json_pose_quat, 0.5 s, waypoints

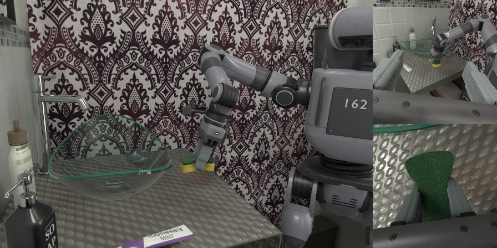R 383 -453 95, 17 -28 -94, -84 -54 1, 39. L 318 68 422, 17 -98 -7, -98 -16 -11, 94. Camera 1082 -199 400, -89 -38 -25, -40 92 3
{"right": {"position": [0.383, -0.453, 0.095], "rotation": [0.085, 0.864, -0.474, 0.145], "gripper": 0.039}, "left": {"position": [0.318, 0.068, 0.422], "rotation": [0.410, 0.532, -0.502, 0.545], "gripper": 0.094}}

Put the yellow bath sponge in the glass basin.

{"right": {"position": [0.399, -0.498, 0.181], "rotation": [0.083, 0.878, -0.445, 0.154], "gripper": 0.038}, "left": {"position": [0.317, 0.069, 0.422]}}
